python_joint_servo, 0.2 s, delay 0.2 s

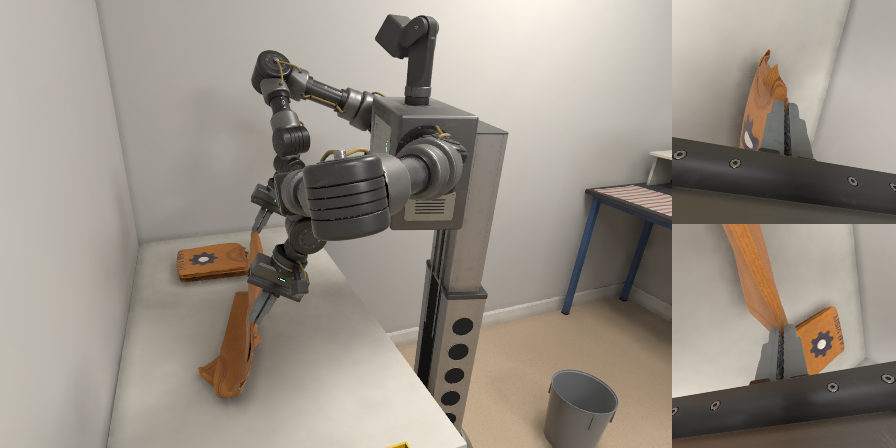R joints 114 0 -128 128 -59 -27 -63, 470 -84 231, 47 4 -88, 88 8 47, 3. L joints 105 59 -118 143 -72 -36 85, 433 356 231, 48 4 -88, 88 7 48, 3. Torso joints 829. Base. Camera 346 1066 730, -9 -92 -39, -100 8 2
right.servo_j([1.990, 0.005, -2.229, 2.237, -1.024, -0.472, -1.097])
right.gripper.move(0.003)
left.servo_j([1.828, 1.025, -2.062, 2.490, -1.259, -0.627, 1.481])
left.gripper.move(0.003)
torso.move(0.829)
base.move(0.000, 0.000, 0.000)

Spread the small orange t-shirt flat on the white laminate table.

right.servo_j([1.906, -0.037, -2.264, 2.280, -1.024, -0.515, -1.024])
right.gripper.move(0.004)
left.servo_j([1.940, 0.910, -2.468, 2.513, -0.969, -0.741, 1.465])
left.gripper.move(0.000)
